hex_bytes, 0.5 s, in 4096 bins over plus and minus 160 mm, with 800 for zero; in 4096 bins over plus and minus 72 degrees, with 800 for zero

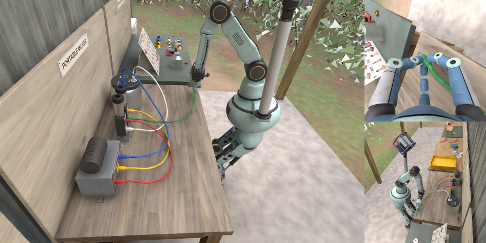R 146 724 1331, 2 72 70, -5 70 -71, 13, tips 0 -13 144, 14 4 145, -14 5 145. Base. Camera 1607, 5 63 78, 100 -8 0

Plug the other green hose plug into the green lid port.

3C96F44A175F827A08FFF8008008007F08017FE80F8007FF800800800
